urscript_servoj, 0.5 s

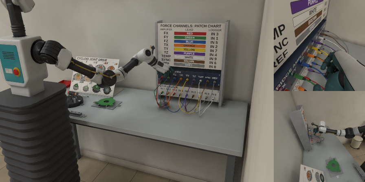R joints 41 32 63 -5 -72 84, 593 -597 215, 49 2 -87, 3 -100 -1, 23, tips 16 20 106, 16 73 108, 6 44 74, -10 40 66, -21 40 59. Torso joints 439. Base. Camera -932 -1103 736, 84 40 -36, 41 -91 -5
servoj([0.7153, 0.5554, 1.1020, -0.0880, -1.2533, 1.4740])
rq_move(193)
set_thumb([0.016, 0.020, 0.106])
set_index([0.016, 0.073, 0.108])
set_middle([0.006, 0.044, 0.074])
set_ring([-0.010, 0.040, 0.066])
set_little([-0.021, 0.040, 0.059])
set_torso([0.439])
set_base([0.000, 0.000, 0.0000])

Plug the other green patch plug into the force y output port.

servoj([0.5335, 0.7198, 1.4639, 0.0928, -1.4698, 1.5300])
rq_move(196)
set_thumb([0.017, 0.020, 0.106])
set_ring([-0.010, 0.040, 0.065])
set_base([0.000, 0.000, -0.0001])
